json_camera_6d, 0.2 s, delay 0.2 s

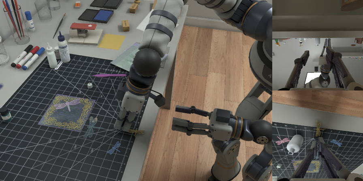R -39 98 810, -29 72 63, -11 63 -77, 4. L 130 78 817, -97 -17 19, -25 65 -72, 52. Camera 648, 0 -74 -67
{"right": {"position": [-0.039, 0.098, 0.810], "rotation": [0.952, 0.290, 0.100, -0.112, 0.631, -0.767], "gripper": 0.004}, "left": {"position": [0.130, 0.078, 0.817], "rotation": [0.004, 0.742, 0.670, -0.255, 0.649, -0.717], "gripper": 0.052}}

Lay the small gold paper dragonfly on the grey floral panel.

{"right": {"position": [-0.005, 0.102, 0.807], "rotation": [0.992, 0.102, 0.069, -0.015, 0.657, -0.754], "gripper": 0.024}, "left": {"position": [0.130, 0.079, 0.817], "rotation": [0.004, 0.742, 0.670, -0.255, 0.649, -0.717], "gripper": 0.052}}
